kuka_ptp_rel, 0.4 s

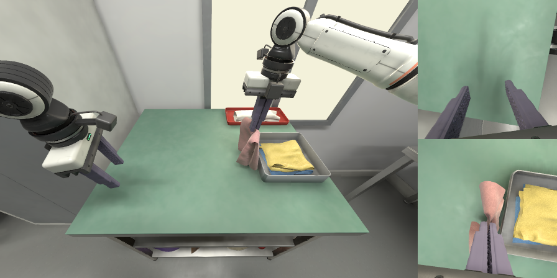R joints 101 31 -84 81 99 -100 52, 518 -151 171, 0 6 -100, 0 -100 -6, 2. L joints 108 67 -95 129 95 -91 -15, 378 265 119, 15 0 -99, -96 -23 -15, 61. Torso joints 302. Base. Head 0 43. Camera 153 0 456, 73 0 -68, 0 -100 0

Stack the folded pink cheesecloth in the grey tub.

R: PTP_REL {A1 -3.44, A2 8.60, A3 1.31, A4 2.83, A5 0.74, A6 3.70, A7 -5.74}
R: GRIP(0.0)
L: PTP_REL {A1 -0.08, A2 0.04, A3 -0.06, A4 0.05, A5 -0.11, A6 0.08, A7 0.00}
